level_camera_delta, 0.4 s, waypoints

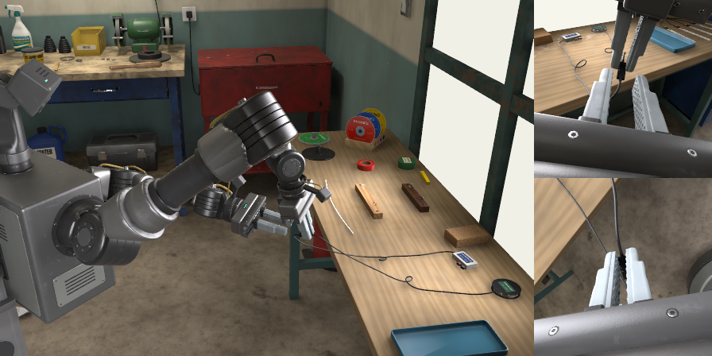R 93 679 1126, 27 95 13, -40 23 -88, 9. L 38 676 1150, 92 13 -38, -40 23 -89, 23. Camera 793, 0 43 90, 100 1 0

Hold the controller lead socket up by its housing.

R500500500500500500491 L529522492500500500500
